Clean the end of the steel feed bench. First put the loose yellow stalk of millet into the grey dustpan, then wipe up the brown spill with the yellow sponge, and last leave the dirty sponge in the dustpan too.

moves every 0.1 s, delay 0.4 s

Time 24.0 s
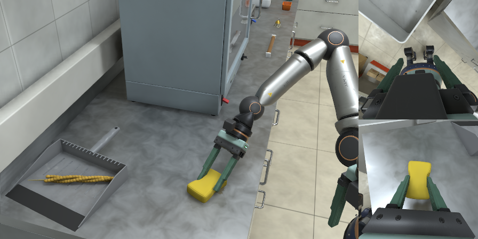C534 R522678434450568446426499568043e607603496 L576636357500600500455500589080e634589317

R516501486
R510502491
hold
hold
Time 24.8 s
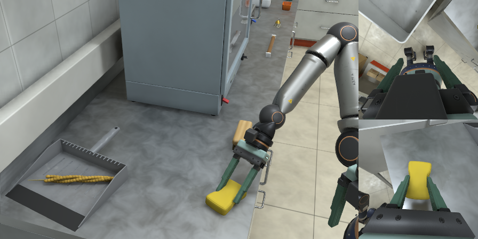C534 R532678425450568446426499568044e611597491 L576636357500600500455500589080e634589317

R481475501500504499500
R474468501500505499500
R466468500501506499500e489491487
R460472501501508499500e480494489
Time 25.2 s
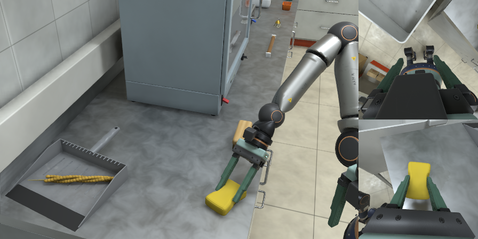C534 R530675425450569447427500569043e611596490 L576636357500600500455500589080e634589317

R454482502500510498500e471498489
R448490502500511499500e463500487
R444497502500511499500e459504485
R443500502500512500500e458507484
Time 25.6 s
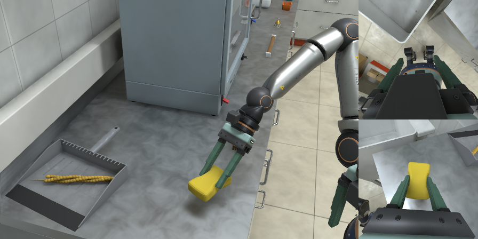C534 R516662426447570453434500575043e606592484 L576636357500600500455500589080e634589317

R444502502500512500500e458510483
R444502502500512501500e459513483
R443502503500512501500e459518483
R444502502499512502500e461522482
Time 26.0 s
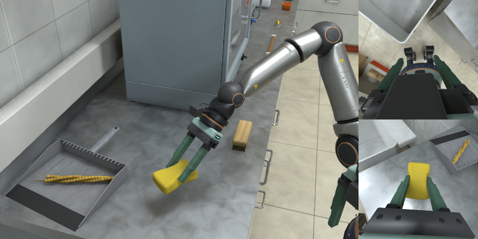C534 R489659427440572465450502587043e589594478 L576636357500600500455500589080e634589317

R443502502499512502500e461526480
R443502502499512503500e461530477
R444501502500511503500e463533474
R448501502500510503500e466534467
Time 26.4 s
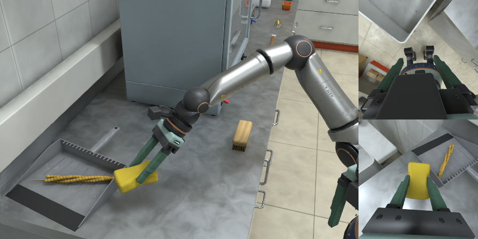C534 R468660428435572474465502594043e571601470 L576636357500600500455500589080e634589317

R459501502499508503500
R473500500499505503500
R486499499500503502500
hold
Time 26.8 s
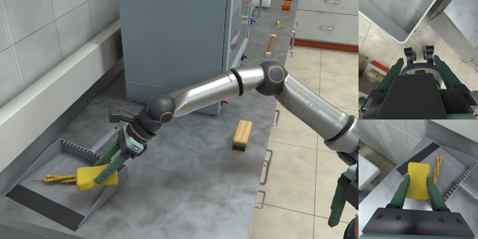C534 R444661430430570485482502598043e554615458 L576636357500600500455500589080e634589317

hold
R500499501
R500501501
R499509500
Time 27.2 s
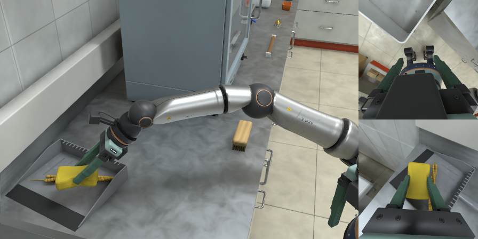C534 R437661430428568489487503599043e550622451 L576636357500600500455500589080e634589317

R498518500
R497525500
R497526499
R499523499
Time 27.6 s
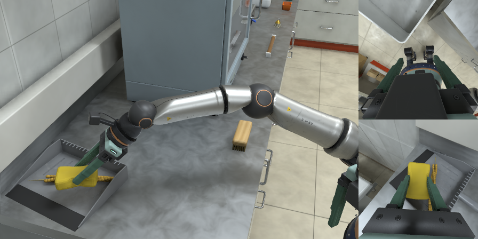C534 R437662430428568489487503599043e550622452 L576636357500600500455500589080e634589317

R500518500
R500510500
hold
hold
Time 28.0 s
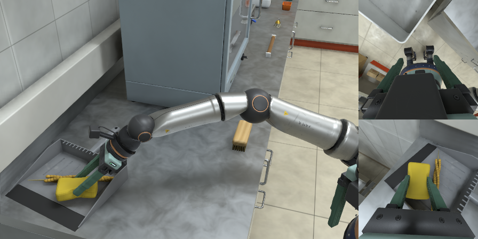C534 R436673430428568489487503599043e548626452 L576636357500600500455500589080e634589317

hold
R500501500
R500502500
hold
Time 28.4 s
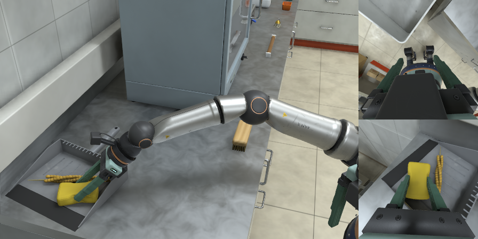C534 R436675430428568489487503599043e548626452 L576636357500600500455500589080e634589317

hold
hold
R500501500500500500524
hold
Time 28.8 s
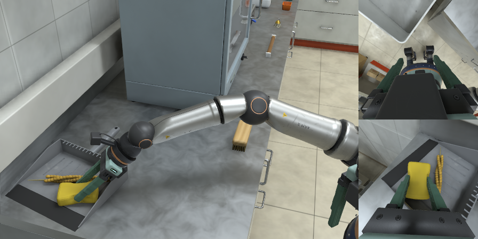C534 R436676430428568489487503599043e548626452 L576636357500600500455500589080e634589317

hold
hold
hold
hold
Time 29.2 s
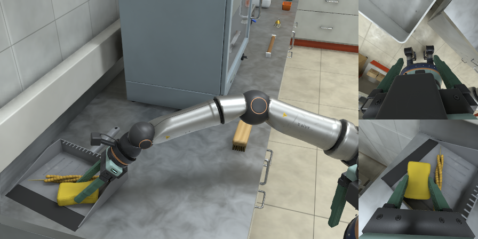C534 R436676430428568489487503599059e548626452 L576636357500600500455500589080e634589317

R503495501
R508488502
R514478502
R520471502
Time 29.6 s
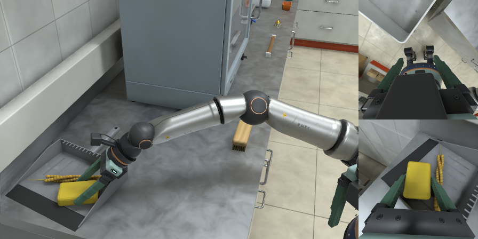C534 R436676430428568489487503599067e548626452 L576636357500600500455500589080e634589317

R526467503500500499512e520473522
R531464502e522478530
R533463501e524480529
R534463500e524483525
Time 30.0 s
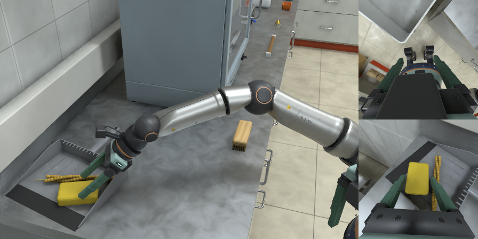C534 R443666431427568489487502599068e553617456 L576636357500600500455500589080e634589317

R530468500e520489521
R521477500
R513486500
hold
